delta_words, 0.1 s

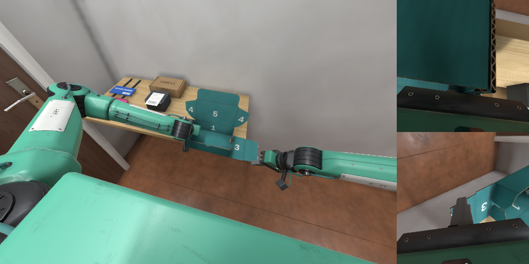R 252 562 277, -44 82 36, -84 -52 16, 0. L -28 559 483, 19 73 66, -96 0 27, 9. Base. Head 15 51. Camera 587, 0 78 63, 100 0 0

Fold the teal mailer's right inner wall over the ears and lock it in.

R right 16 down 24 near 9 cw 1 tipleft 2 L down 8 away 2 tipaway 2 tipright 1 close 9 B500500500
